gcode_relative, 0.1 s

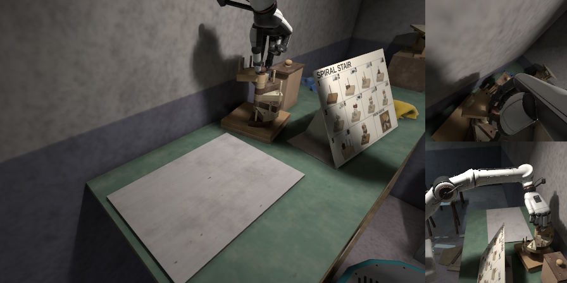R 769 -189 1082, 0 0 -100, -4 -100 0, 16, tips 24 48 175, 36 82 178, 8 88 178, -14 61 80, -31 60 72. Base. Camera 525 635 1349, 38 -73 -56, -89 -46 -1

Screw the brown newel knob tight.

G91 G1 X-0.5 Y-0.6 Z1.2 A0.0 B0.0 C0.0 S0.0
M100 (thumb) -2.3 -4.5 4.3
M100 (index) 0.5 0.8 1.3
M100 (middle) 0.6 2.3 1.2
